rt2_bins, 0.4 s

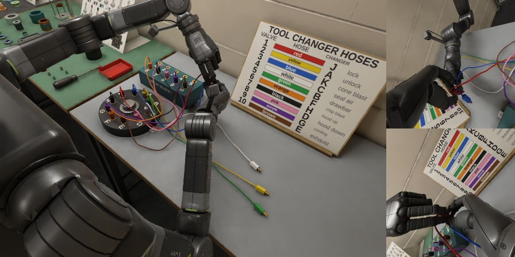R 547 -34 168, 50 87 -4, 83 -49 -26, 11, tips 12 40 126, 24 64 126, 6 69 125, -10 43 56, -22 41 51. L 549 -25 198, 29 -17 -94, 50 86 0, 26, tips 15 -26 124, 23 -68 125, 6 -68 125, -10 -40 66, -21 -39 60. Base. Camera 17 -406 645, 53 43 -73, 64 -77 0

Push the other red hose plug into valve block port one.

0 128 128 128 128 128 128 254 128 128 128 128 128 128 128 128 128 128 128 128 128 128 128 131 126 117 128 128 128 185 128 128 128 128 128 128 128 128 128 128 128 128 128 128 128 128 128 128
